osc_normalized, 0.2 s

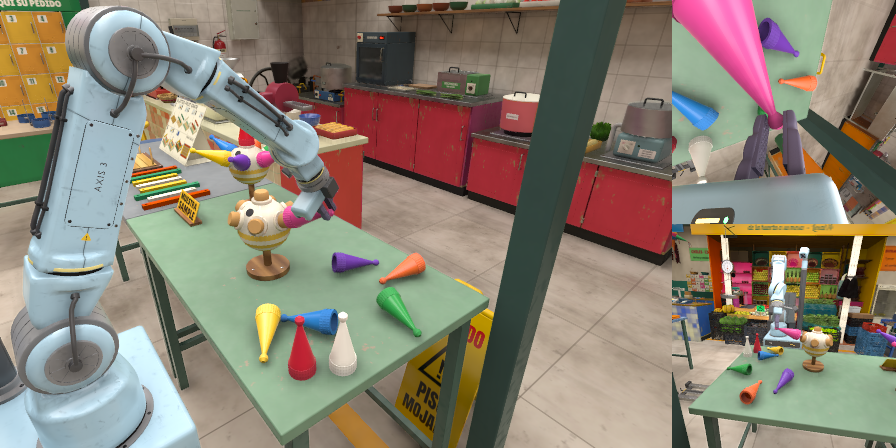R 591 67 1059, 52 9 -85, 81 27 52, 17. Camera 94 -589 1421, 55 71 -44, 79 -62 -1

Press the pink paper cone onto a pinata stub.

[-0.008, 0.030, -0.003, 0.000, 0.000, 0.000, 1.00]
